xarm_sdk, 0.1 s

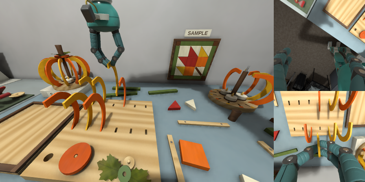R 520 -92 174, 5 -3 -100, 48 87 0, 0, tips 0 -10 144, 12 7 146, -12 7 146. L 299 371 316, 0 0 -100, 0 -100 0, 126, tips 0 75 145, 12 -74 147, -12 -74 147. Base. Head -25 29. Camera 190 -39 235, 79 -37 -48, -43 -90 0
right.set_servo_cartesian([519.9, -92.1, 174.1, -180.0, 3.2, 151.0])
right.set_gripper_position(0)
right.move_thumb(0.0, -9.8, 144.5)
right.move_index(11.5, 6.7, 146.2)
right.move_middle(-11.5, 7.1, 146.4)
left.set_servo_cartesian([299.1, 370.8, 316.4, 179.9, -0.3, 0.1])
left.set_gripper_position(850)
left.move_thumb(0.0, 75.1, 145.4)
left.move_index(11.5, -74.0, 146.6)
left.move_middle(-11.5, -74.0, 146.6)
base.move(0.0, 0.0, 0.0)
head.move(-25.3, 28.6)

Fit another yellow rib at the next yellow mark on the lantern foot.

right.set_servo_cartesian([546.1, -140.8, 188.7, -180.5, 3.1, 152.9])
right.set_gripper_position(2)
right.move_thumb(0.0, 4.9, 137.2)
right.move_index(11.5, -4.7, 140.7)
right.move_middle(-11.5, -3.9, 141.0)
left.set_servo_cartesian([299.4, 370.8, 316.3, 179.9, -0.3, 0.1])
base.move(0.1, 0.2, 0.0)
